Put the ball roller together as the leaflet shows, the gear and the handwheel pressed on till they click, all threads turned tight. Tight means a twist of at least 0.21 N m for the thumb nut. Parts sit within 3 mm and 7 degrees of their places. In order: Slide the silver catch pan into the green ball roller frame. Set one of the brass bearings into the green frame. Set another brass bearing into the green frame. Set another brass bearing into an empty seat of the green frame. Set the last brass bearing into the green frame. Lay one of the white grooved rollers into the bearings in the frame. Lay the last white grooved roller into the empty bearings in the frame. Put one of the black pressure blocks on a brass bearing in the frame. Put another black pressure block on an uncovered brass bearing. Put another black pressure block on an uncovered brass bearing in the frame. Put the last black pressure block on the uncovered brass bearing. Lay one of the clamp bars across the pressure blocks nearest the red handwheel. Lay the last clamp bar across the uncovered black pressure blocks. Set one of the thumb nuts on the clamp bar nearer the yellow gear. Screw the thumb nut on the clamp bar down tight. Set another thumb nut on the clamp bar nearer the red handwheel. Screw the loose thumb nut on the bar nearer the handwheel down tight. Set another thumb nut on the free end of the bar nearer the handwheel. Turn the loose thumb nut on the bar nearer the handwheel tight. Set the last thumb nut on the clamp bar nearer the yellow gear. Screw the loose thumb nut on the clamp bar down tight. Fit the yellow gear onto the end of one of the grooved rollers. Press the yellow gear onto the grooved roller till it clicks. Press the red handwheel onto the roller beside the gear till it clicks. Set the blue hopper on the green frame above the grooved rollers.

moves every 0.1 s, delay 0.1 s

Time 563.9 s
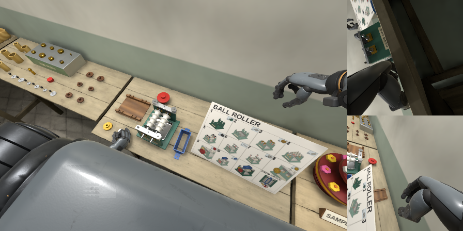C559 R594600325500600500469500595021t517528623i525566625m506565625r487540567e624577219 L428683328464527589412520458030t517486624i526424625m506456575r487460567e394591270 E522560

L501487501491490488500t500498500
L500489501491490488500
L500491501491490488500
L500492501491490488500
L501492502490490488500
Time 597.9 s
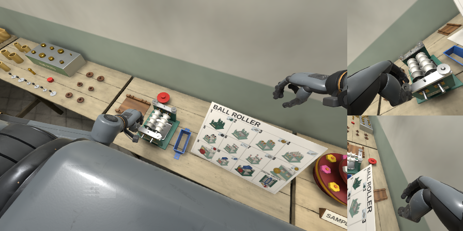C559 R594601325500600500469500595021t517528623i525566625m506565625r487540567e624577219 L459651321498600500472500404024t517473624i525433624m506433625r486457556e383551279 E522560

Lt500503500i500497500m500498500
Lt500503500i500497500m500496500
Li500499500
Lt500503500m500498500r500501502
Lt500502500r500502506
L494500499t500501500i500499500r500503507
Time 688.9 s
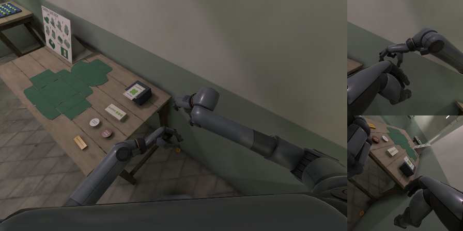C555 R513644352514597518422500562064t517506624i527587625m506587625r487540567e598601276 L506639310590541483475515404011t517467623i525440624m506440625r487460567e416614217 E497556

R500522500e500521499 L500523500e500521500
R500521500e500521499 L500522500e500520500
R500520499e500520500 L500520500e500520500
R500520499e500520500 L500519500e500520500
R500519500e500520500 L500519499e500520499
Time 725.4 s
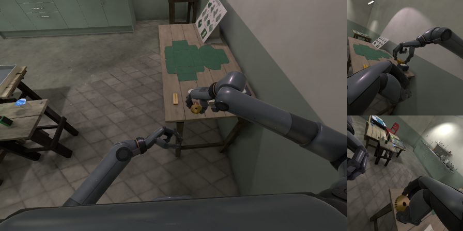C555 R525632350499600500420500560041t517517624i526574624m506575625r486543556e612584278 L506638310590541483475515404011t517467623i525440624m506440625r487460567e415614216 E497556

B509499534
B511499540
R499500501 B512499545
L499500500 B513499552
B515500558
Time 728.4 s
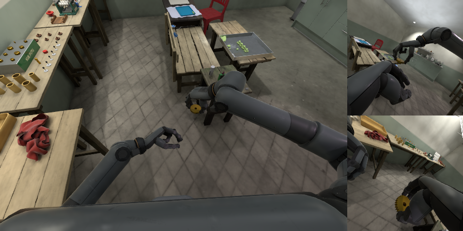C555 R525632350500600500420500560041t516517624i526574625m506575625r486543556e612585279 L505638310590541483475515404011t517467623i525440624m506440625r487460567e415614215 E497556

B508501528
B506501522
R501500499t502516497 B505501516
L501499499 B503501510
R501499499 L501499499
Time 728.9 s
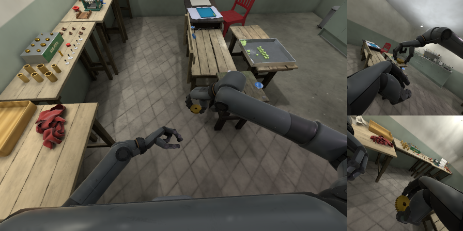C555 R525633350500600500420500560041t516517624i526574625m506575625r486543556e612585277 L506638310590541483475515404011t517467623i525440624m506440625r487460567e416614216 E497556

hold
hold
hold
hold
R499499500500500501500 L499500501499500500500t500501500i500499500m500499500 B500500500
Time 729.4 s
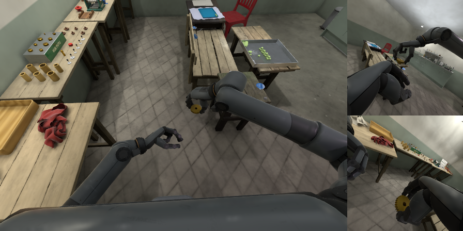C555 R525632350499600500420500560041t517517624i526574625m506575625r486543556e613584276 L506638310590541483475515404011t517467623i525440624m506440625r487460567e416614216 E497556

R496495498498501504500 L497497502495499498500
R493490496496503509500 L493494503491498497500t500503500i500497500m500497500
R490486494494504513500 L490492504487497496500
R488484493493505515500 L489491505484497495500t500503500i500497500m500497500
R487483493493506515500 L488491506483496494500t500503500i500497500m500497500
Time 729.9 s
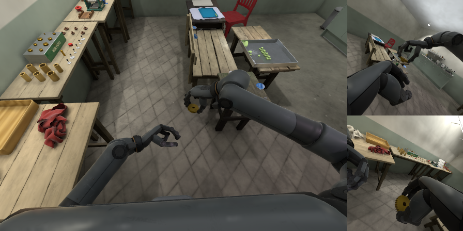C555 R519626347479597491426490566041t517517624i526574625m506575625r486543556e614585274 L501634312593529479480495402018t517470623i525436624m506436625r487460567e415613217 E497556

R486483493493505516500t503516498 L488491507483496494500i500497500
R487484492492505516500 L488491506483497494500t500504500i500496500m500497500
R487484492492505516500 L488490506483497495500t500503500
R487484493493505516500 L489490506483496495500t500504500i500496500m500496500
R487484492493505516500 L489490506483496494500i500498500
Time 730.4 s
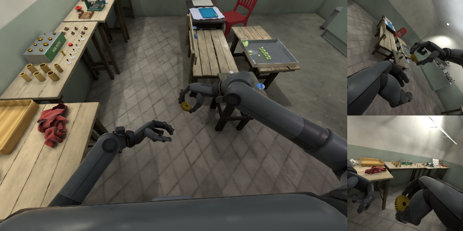C555 R511616342450584481437480575041t518517624i526574625m506575625r486543556e614588269 L495628316597511479484465407027t516475623i526431624m506432625r487460567e413613218 E497556

R486484492493505516500 L488491505483496494500t500504500i500496500m500496500
R486485492493505516500 L488491505483496495500t500502500i500498500
R486485492492506516500t500516497 L488491506483497495500t500504500i500496500m500496500
R486485492492506516500 L488490506483497494500i500498500m500498500
R486485492493505516500 L488490505483496494500t500505500i500496500m500496500
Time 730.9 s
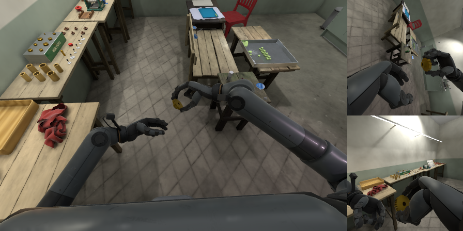C555 R504607338427564477451475584041t517517624i526574625m506575625r486543556e612595263 L489623319599495485485441420036t516479623i526427624m506427625r487460567e411612219 E497556

R486485492493505516500 L489490505484496494500t500502500i500498500m500498500
R486485491493505516500 L489490505484497494500t500504500i500496500m500496500
R486486492493505515500 L489490505483497495500i500498500m500498500
R488489494494504512500 L489491505483496495500t501505500i500495500m500495500
R492493495496503508500 L488490505483496494500t501502500i500498500m500498500e499499502
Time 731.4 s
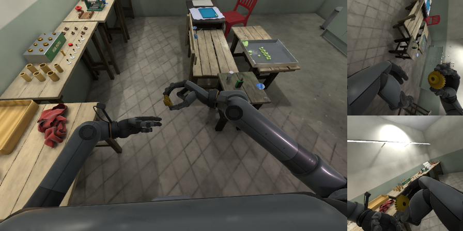C555 R496598334410537477467476591041t517517624i526574625m506575625r486543556e607602256 L482616322598479497481419444047t517485623i526422625m506422625r487460567e408611220 E497556

R496496497498502505500 L489490505483496494500t500505500i500495500m500495500
L490490505483497495500t500502500i500498500m500498500
L490490505483497495500t500504500i500496500m500496500
L490489505483496494500t500502500i500498500m500498500
L493488506484496494500t500504500i500497500m500497500
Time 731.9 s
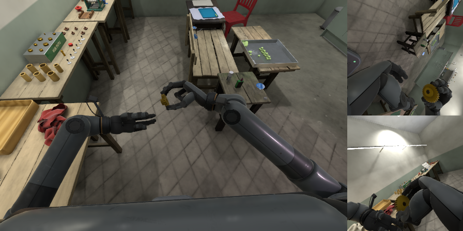C555 R495598333409534478469476592041t517517624i526574625m506575625r486543556e606604255 L476611325595470511475409468055t517488623i527418625m506418625r487460567e406609222 E497556

L498487507484497494500t500502500
L506485507486497495500t500504500i500496500m500496500
L513485507489497497500t500502500i500498500m500498500
L517489506494499498500t500503500i500497500m500497500
L516492505498500499500
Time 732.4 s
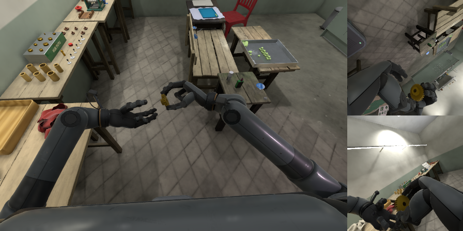C555 R495598333409534478469476592041t517517624i526574625m506575625r486543556e606604255 L480603329591466522468406488062t517492623i527414625m506414625r487460567e405610228 E497556

L510496503
hold
hold
hold
L504500502
L509499504
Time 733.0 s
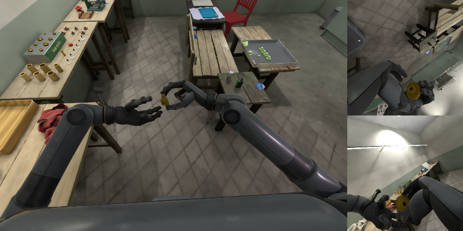C555 R495598333409534478469476592041t517517624i526574625m506575625r486543556e606604255 L483602330591466522468406488064t517493623i527413625m506413625r487460567e406610230 E497556

L511499505
L510498505t500499500i500501500m500501500
L509498504
L509497503
L509496502i500501500m500501500
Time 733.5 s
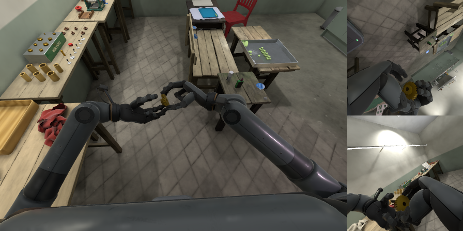C555 R495598333409534478469476592041t517517624i526574625m506575625r486543556e606604255 L489601333591466522468406488063t517493623i527414625m506413625r487460567e407611235 E497556

L509496502t500499500
L508497501i500501500m500501500
L507498501
hold
L501499500
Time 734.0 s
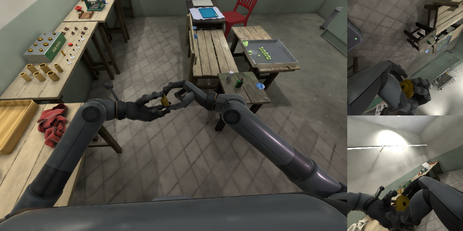C555 R495598333409534478469476592041t517517624i526574625m506575625r486543556e606604255 L493600334591466522468406488061t517492623i527414625m506414625r487460567e408612237 E497556

hold
L500500500
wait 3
L498501499t500497500i500502500m500501500
L496502499t500493500i500504500m500503499r500500498
L496502499t500498500i500501500m500501500r500499500
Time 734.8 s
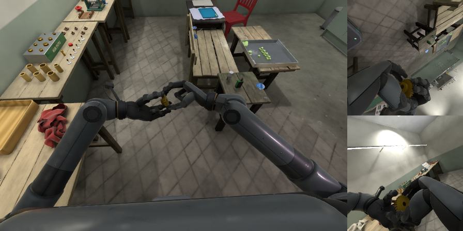C555 R495598333409534478469476592041t517517624i526574625m506575625r486543556e606604255 L492600333591466522468406489059t517491623i527415625m506415625r487460567e408612236 E497556

Lt500493500i500504500m500504500r500500499
Lt500501500i500501500m500501500r500500501
Lt500498500i500503500m500502500
Lt500501500i500505500m500505500
hold
Li500505500m500505500
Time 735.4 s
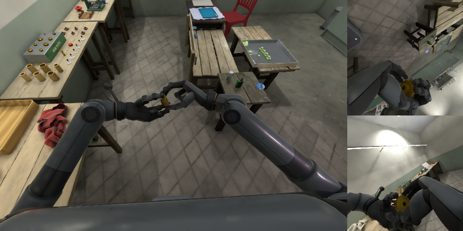C555 R495598333409534478469476592041t517517624i526574625m506575625r486543556e606604255 L491601333591466522468406489050t517487624i526421625m506420624r487460566e408612236 E497556

Li500505500m500505500
Li500505500m500505500
Li500505500m500505500
Lt500496500i500501500m500501500
Lt501489499i500503499m500503499r500500498
Lt501483498i500506499m500505498r500500497
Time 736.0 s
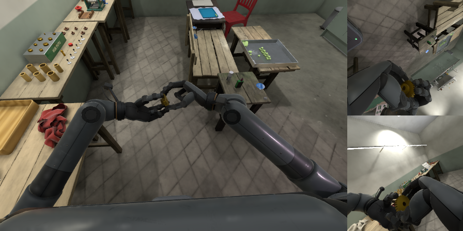C555 R495598333409534478469476592041t517517624i526574625m506575625r486543556e606604255 L491601333591466522468406488043t517485624i526426625m506426625r487460566e408612236 E497556

Li499508499m500507498
Lt501484498i499510499m500509498r500500497
Li499510498m500510498r500500497
hold
Lt500489498i499507498m500506498r500500497
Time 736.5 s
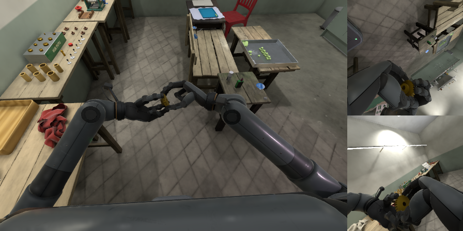C555 R495597333409534478469476592041t517517624i526574625m506575625r486543556e606604255 L491601333591466522468406489041t517485624i526427625m506427625r487460561e408612236 E497556

hold
Rt502516497i500492498m499491497 Lr500499497
Rt502512498i500494499m499493498 Lt501487498m500507498
Rt501504500i500498500m500498500 Lt501485498i499508499m500508498r500499498
Rt499500500i500501500m500501500 Lt501483498i499509499r500499498
Rt500499500i500501500m500502500 Lr500499499
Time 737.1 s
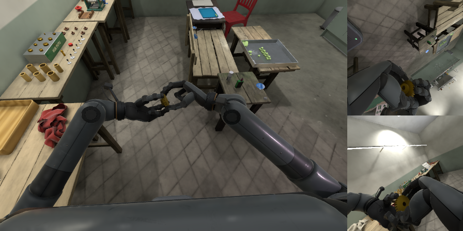C555 R495598333409534478469476592043t517516624i526575625m506575625r486543556e606604255 L491601333591466522468406489042t517485623i526427625m506426624r487458557e408612236 E497556

Rt500499500i500502500m500502500 Lr500499499
Rt500498500i500503500m500503500 Lt500489499i500507499m500506499
Rt500495500i501506500m500506500r500499502
Rt500492500i501509500m500508500r500499505
Rt500495500i501507500r500499505 Lt502488499i500506499
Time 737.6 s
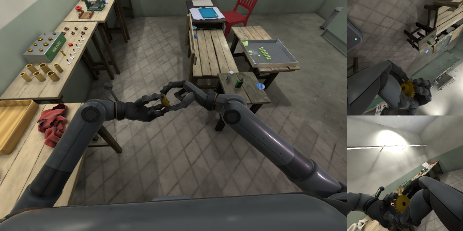C555 R495598333409534478469476592057t517509624i527583625m506583625r487542559e606604255 L491601333591466522468406488042t516485624i526428625m506426625r486457556e408612236 E497556

Rr500499505
R501499500t500499500m500502500r500499505
R507496501r500499505
R515494503
R522492505
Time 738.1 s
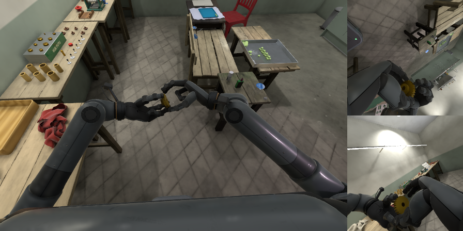C555 R498596334409534478469476592062t517507624i527585625m506586625r487541566e608602254 L492601333591466522468406488042t517485624i526427625m506426625r486457556e408612236 E497556

R526490506t500502500i500498500m500498500
R528489506500499499500
R529489506501499498500t500506500i500496500m500496499r500500498
R527490505502499494500t500503500m500497500r500499500
R525492503504498490500m500498500
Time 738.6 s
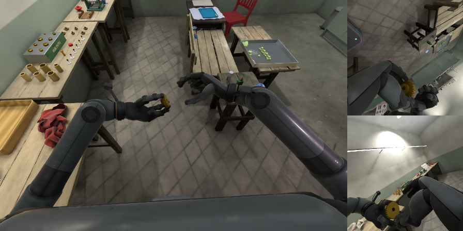C555 R513591337410539478467476591054t517511624i527582625m506582624r487540565e614595252 L491601333591466522468406488042t517485624i526427625m506426625r486457556e408612236 E497556

R522493502505497487500t500506500i500496500m500496500r500500499
R519495502505497485500t500503500i500496500m500495500r500500501
R516496501506496484500t500504500m500496500
R514497500506496484500i500498500r500500501
R513498500506497484500i500498500m500498500
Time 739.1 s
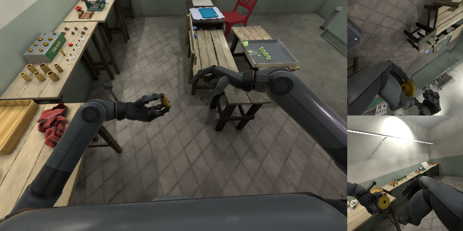C555 R524590338426564478455477586045t517516624i526578625m506577625r487540567e621585255 L491601333591466522468406488042t517485624i526427625m506426625r486457556e408612236 E497556

R513498500506497483500t500504500i500495500m500496500
R513498500506497483500t500505500m500496500
R513498499506496484500i500498500m500498500
R513498499506496484500t500501500i500498500m500498500
R513498499506497484500t500505500i500495500m500495500
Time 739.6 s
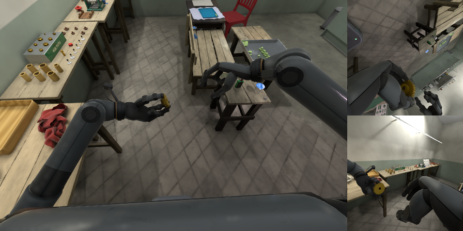C555 R532590338451586484443483580036t517520624i526573625m506573625r487540566e625573258 L491601333591466522468406488042t517485624i526427625m506426625r486457556e408612236 E497556

R513499499506497484500t500502500i500498500m500498500
R512499499506497484500t500506499i500498500m500498500
R512499499506497484500t500503500i500498500m500498500
R513499500506497484500t500502500i500499500m500499500
R512499500506496484500t500506499i500497499m500496499r500500499
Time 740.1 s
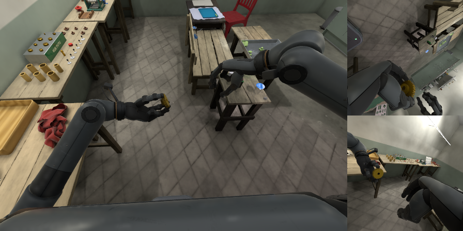C555 R541590339480598493435492575027t517525624i526569625m506569625r487540566e627563260 L491601333591466522468406488042t517485624i526427625m506426625r486457556e408612236 E497556

R512499499505497484500t500504500i500496500m500495500r500500501
R510500499504498487500t500504500i500496500
R507500499503498491500t500502500m500496500r500500501
Ri500499500m500499500
Rt500506498i500497499m500497499r500500498
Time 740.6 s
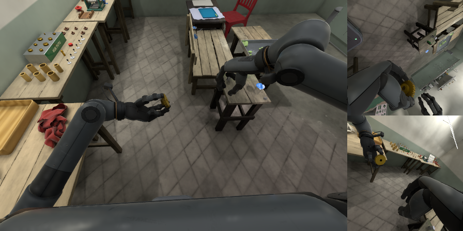C555 R546590338500600500431500572017t517530623i525565624m506564624r487540567e628557261 L491601333591466522468406488042t517485624i526427625m506426625r486457556e408612236 E497556

R500500500500500500500t499500500i500500501m500499500r500500499
Rt500505499i500498500m500497499r500500499
Rt501509498i500495499m500495499r500500497
Rt500500501i500498499m500499500r500500501 B504500501
Rt500495501i500501500m500502501 B510500502
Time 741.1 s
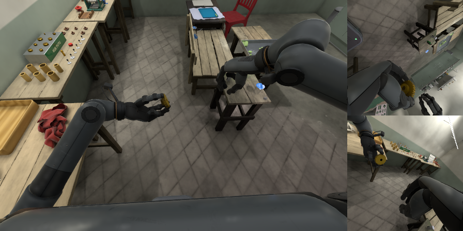C555 R546589339500600500431500572007t517536622i525561624m506560624r487540565e628557261 L491600334591466522468406488042t517485624i526427625m506426625r486457556e408612237 E497556

Rt499493502 B518500503
B525500505
L500501504 B532500506
B539500507
B545500508
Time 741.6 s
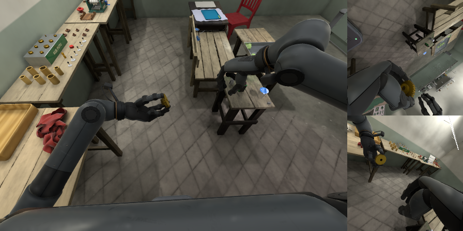C555 R546590339500600500431500572015t517531624i525563624m506562625r487540567e628557258 L492600334591466522468406488042t517485624i526427625m506426625r486457556e408612234 E497556

B550501509
B555501510
B559501510
B563501510
B567501511
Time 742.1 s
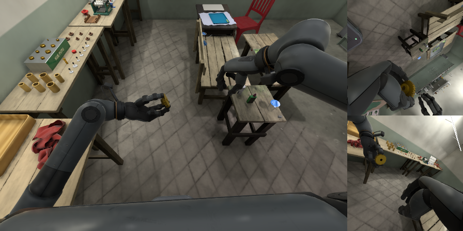C555 R546590339500600500431500572015t517531624i525563624m506562625r487540567e628557261 L492600333591466522468406488042t517485624i526427625m506426625r486457556e408612237 E497556

B569501511
B570501511
B571501512
B571501512
B570501512
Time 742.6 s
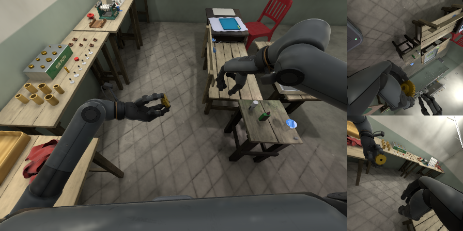C555 R546590338500600500431500572015t517531624i525563624m506562625r487540567e628557261 L492600333591466522468406488042t517485624i526427625m506426625r486457556e408612236 E497556

B568501511
B566500510
B563500510
B559501511
B555501512
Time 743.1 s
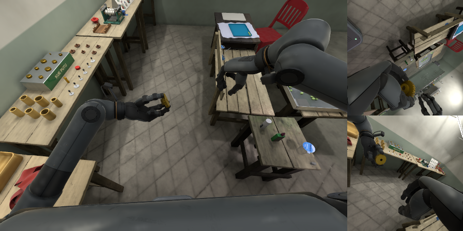C555 R546590338500600500431500572015t517531624i525563624m506562625r487540567e628557260 L491601333591466522468406489042t517485624i526427625m506426625r486457556e407612236 E497556

B550500508
B544500506
B538500507
B531500507
B524500504
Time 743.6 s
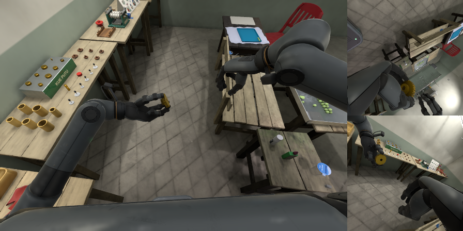C555 R546590338500600499431500572015t517531624i525563624m506562625r487540567e628557260 L492601333591466522468406489042t517485624i526427625m506426625r486457556e408612236 E497556

B517500503
B511500503
hold
B502500501
B505500500
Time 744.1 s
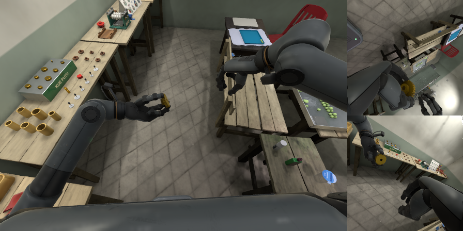C555 R546590339500600500431500572015t517531624i525563624m506562625r487540567e628557261 L492600333591466522468406488042t517485624i526427625m506426625r486457556e408612236 E497556

B509500499
B513500498
B516500498
B520500498
B523500497
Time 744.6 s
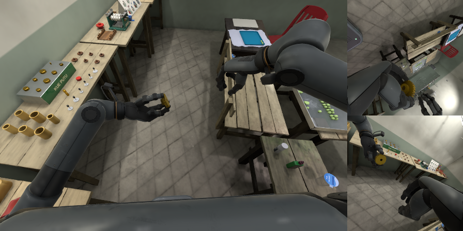C555 R546590338500600500431500572015t517531624i525563624m506562625r487540567e628557260 L492600333591466522468406489042t517485624i526427625m506426625r486457556e408612236 E497556

B526500497
B529500497
B533500497
B536500496
B539500496
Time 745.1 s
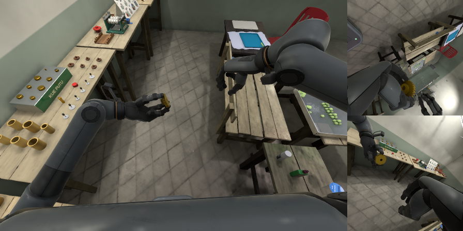C555 R546590338500600500431500572015t517531624i525563624m506562625r487540567e628557259 L492600333591466522468406488042t517485624i526427625m506426625r486457556e408612234 E497556

B542500496
B545500497
B547500496
B550500496
B553500495
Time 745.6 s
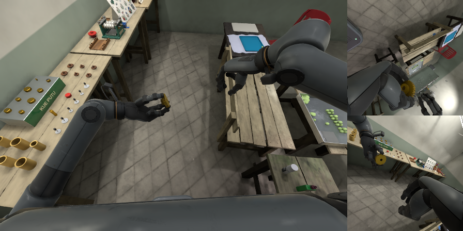C555 R546590339500600500431500572015t517531624i525563624m506562625r487540567e628557261 L492600333591466522468406488042t517485624i526427625m506426625r486457556e408612237 E497556

B555500495
B557500495
B559500495
B562500495
B564499495
